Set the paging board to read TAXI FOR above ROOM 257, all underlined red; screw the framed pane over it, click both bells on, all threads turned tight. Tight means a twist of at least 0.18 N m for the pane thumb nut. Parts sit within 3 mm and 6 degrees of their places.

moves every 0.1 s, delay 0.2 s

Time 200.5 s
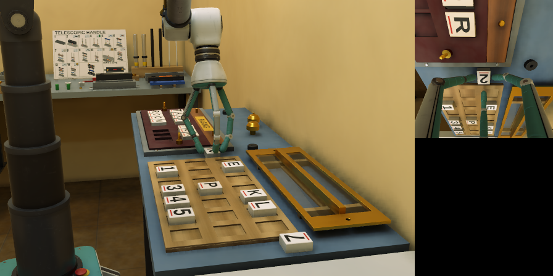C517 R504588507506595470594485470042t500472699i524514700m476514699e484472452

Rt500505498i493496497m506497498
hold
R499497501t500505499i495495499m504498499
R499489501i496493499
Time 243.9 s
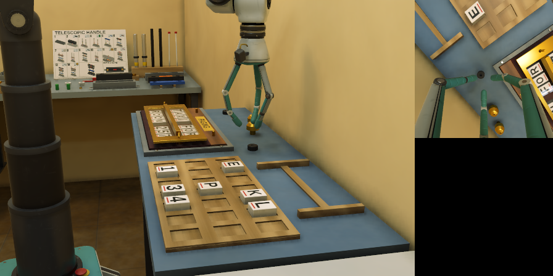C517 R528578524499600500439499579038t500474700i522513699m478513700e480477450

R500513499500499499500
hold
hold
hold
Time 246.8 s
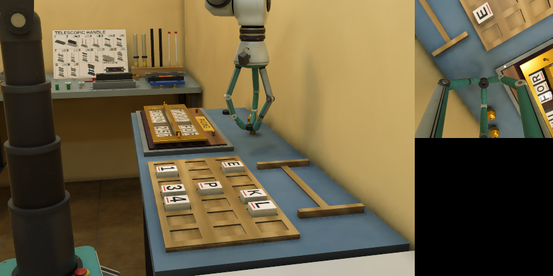C517 R526576522500600500432500573021t500483699i514508699m485509699e480476448

R467491501500453501500
R464495501500452501500
R462497501500452500500
R461498501500452500500
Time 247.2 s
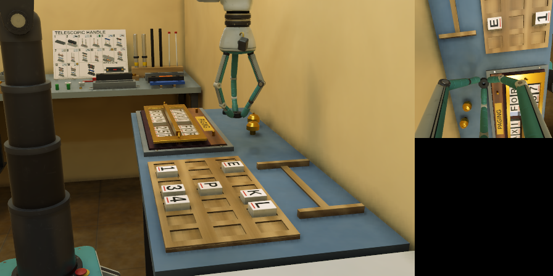C517 R517570522500600500407500536021t500483699i514508699m485509699e478472443

R461498502500452500500
R461499501500452501500
R461499502500452501500
R461499501500452501500e495494492
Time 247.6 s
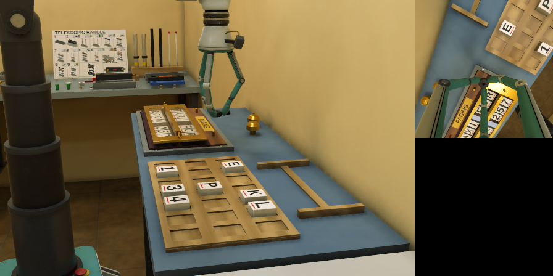C517 R505569522501600500402501480021t500483699i514508699m485509699e476470440

R461499501500452500500e495494493
R463499501500455500500e496495494
R470501501500464500500
R479503501500474500500
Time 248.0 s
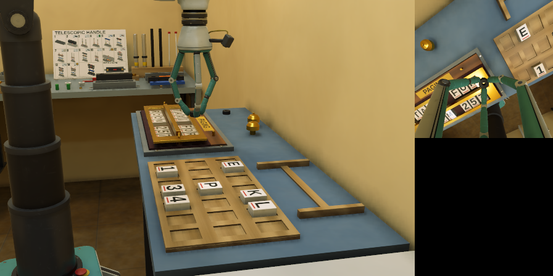C517 R492569522500600500428500431021t500483699i514508699m485509699e475469437

R488503501
Ri492497498m508493497
R497500501500498500500
hold
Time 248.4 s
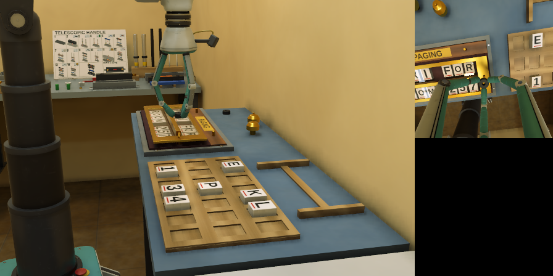C517 R484570522500600500456500410021t500483699i514508699m485509699e474469437

hold
hold
R499508500500500499500
R499516499500500498500
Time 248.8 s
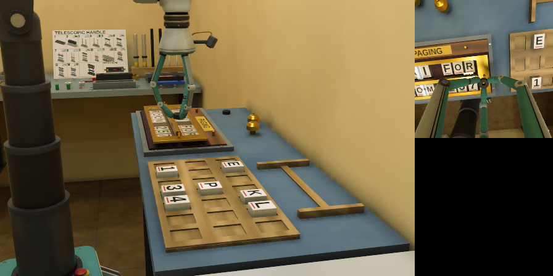C517 R483570522500600500458500409021t500483699i513509699m484509699e474469437

R499521499500500497500
R499520499501500497500
R499517500i494495497
R499513500
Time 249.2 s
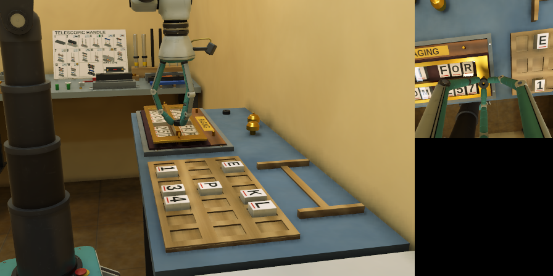C517 R484576522502600500458501409021t500483699i513509699m484509699e473471437

R499511500
R499509500
R499507501
R499503501
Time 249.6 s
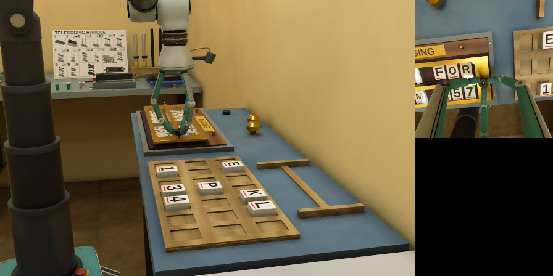C517 R484581522503600501458502409020t500483699i513509698m484509699e473473438

hold
Rt500509497i492494497m510492496
Rt500510497i491493497m511491496
Rm512490496
R499501501500509500500
R499501501500523500500m512491496
R498501501500537500500
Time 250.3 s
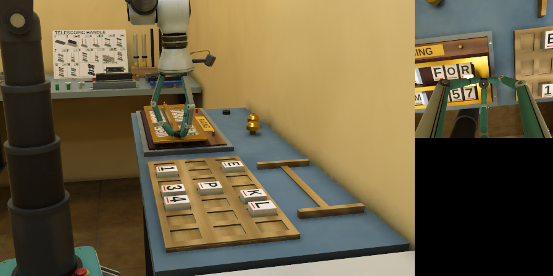C517 R484582522503600501458502409020t500484699i513508698m485509699e473474438

R498501501500545499500
R499501501500548499500m511489496
R499501502500548500500
R499501501500540500500t500505498i495497498m505494498
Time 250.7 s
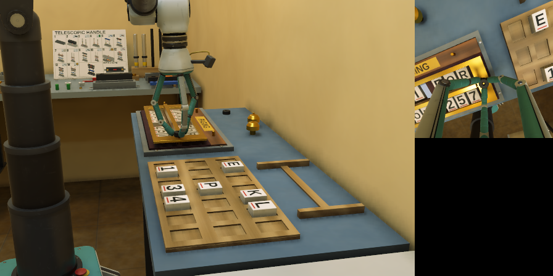C517 R484582522503600500430502429020t500484699i514508699m486510699e472476438

R499501501500526500500t500501500i499500500m500500501
R499501501t500499500i501500500m499500500
Rt500498500i501501500m498500500
Rt500498500i501501500m498500499
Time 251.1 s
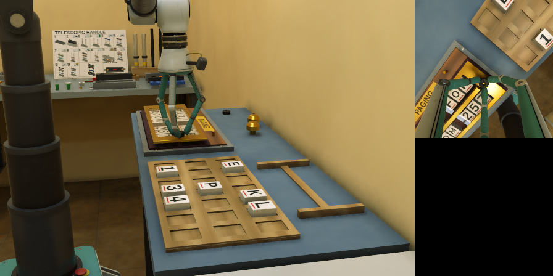C517 R484582522503600499406502465021t500484699i514508699m486510699e470479438

Rt500497500i501501500m498501500
Rt500498500i501501500
hold
R499494501500500501500t500499500i502501500m499500500
R500486501501500502500
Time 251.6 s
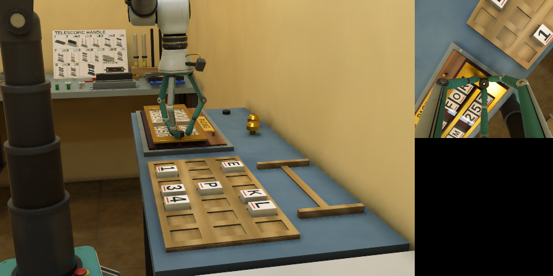C517 R484582522503600498404502471027t500480699i517509699m483512699e470479438

R501483501501489503500t500503501i497498501m503497501
R500487500501470502500i497498501
R499493501500452501500t500504500i496498500m504497500
R499497501500443500500t500506500i495497500m505496500e507486500
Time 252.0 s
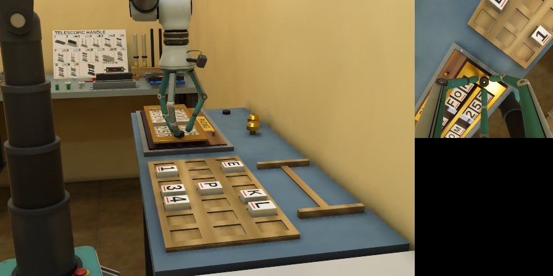C517 R484579522501600499405501469028t500480699i518510699m482511699e471477437

R499499501500440500500i495497500m505497500
R499499501500439501500t500505500i495498500m505497500
R498499500500449500500t500501499i498499499m502499499
R498499500500468500500t500506498i493496497m507496497
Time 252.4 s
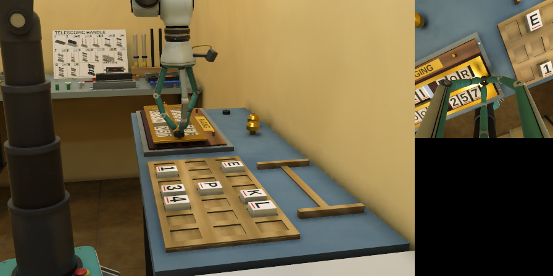C517 R484578522501600500438500421014t500487700i512506700m488507700e473473438

R498502500t500502500i498499500m502499500
R499508500t500501500i498499500m502499500
R499511501500512500500t500504499i494497498m506496498
R499509501500535500500t500500501i499500500m501499500
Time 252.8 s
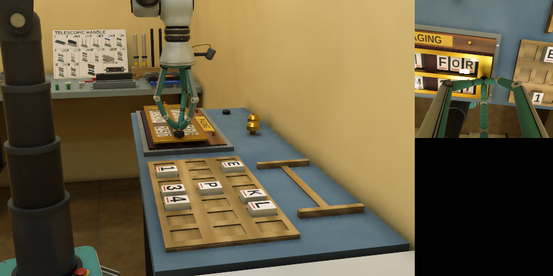C517 R484578522500600500479500402002t500492698i506503698m494504698e474472438

R499506500500556500500t500503499i495497498m505497498
R499506500500568500500t500506498i490494497m509494497
R499506500500573500500t500507497i488493495m511492495
R499506500500574500500t500503499i493497498m505496498
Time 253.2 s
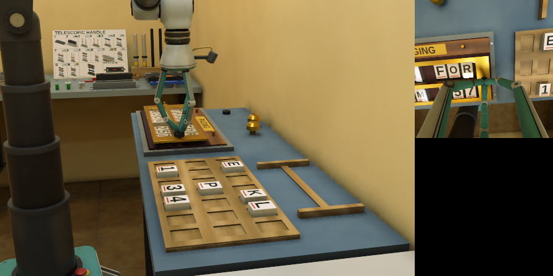C517 R484580522501600500451501413000t500494698i506504698m496504698e473474438

R499506500500574500500i493497498m505496498
R498505500500574501500t500504499i492496498m506495498
R498505500500575501500t500505499i490496497m508494497e491510497
R498505500500575500500t500506498i489495496m509493496
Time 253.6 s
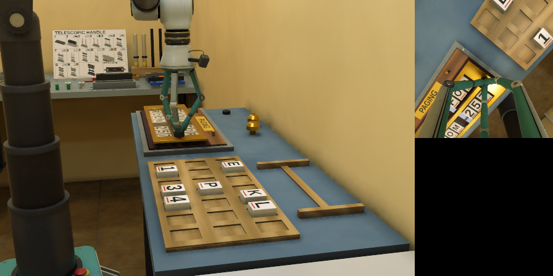C517 R484580522501600500403501477000t500495697i506502697m497504697e470478437

R498505500500574500500i488495496
R498505501500574500500
R497505500500574501500
R497505500500575500500
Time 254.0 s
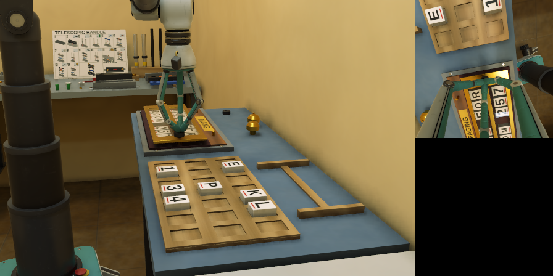C517 R484580522501600500419501558000t500495697i506501697m497503697e467481437

R497505500500574500500
R496505501501574500500e488511498
R497505501501574500500
R497505502501574500500
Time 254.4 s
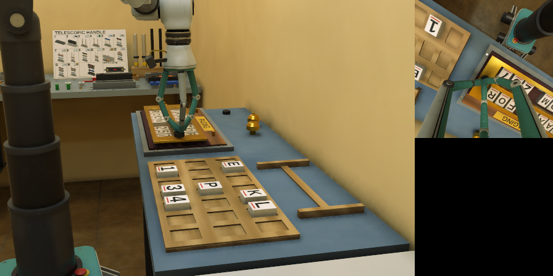C517 R484580522501600499490501599000t500494697i506500697m497503697e464486436

R497505502501574500500
R497505503501575500500
R497505503501575500500
R498505503501575500500
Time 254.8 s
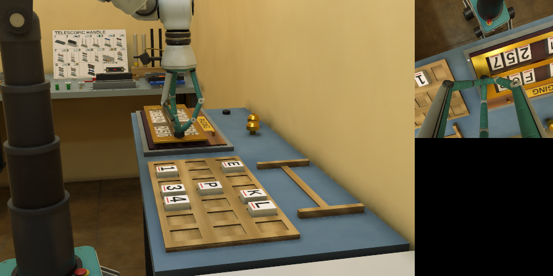C517 R484580522501600499568500574000t500494697i506500697m497502697e460490436

R498505503501574500500e482517501
R498505504501574500500e482518502
R499505504501574500500e480519503
R500505504500574499500e478521505
